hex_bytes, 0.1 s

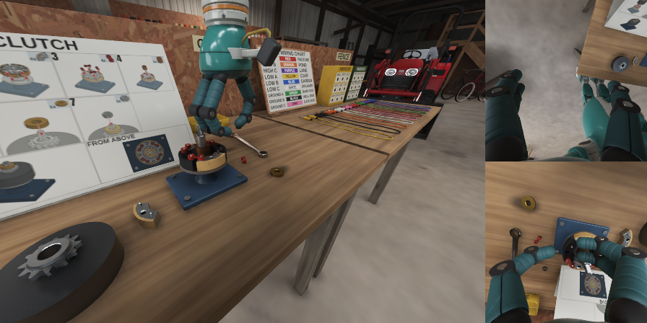R -21 98 281, 0 100 1, -61 1 -79, 29, tips 0 -24 129, 12 22 131, -12 23 131. L -490 -215 -111, 0 100 0, 70 0 72, 126, tips 0 75 145, 12 -74 147, -12 -74 147. Base. Head -46 30. Camera 211, 0 50 87, 100 0 0

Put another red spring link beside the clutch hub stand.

7F58D782D8107F6A5CC45800800800800800800800800800800800800800800800000800800800800800800800800800800800800800800
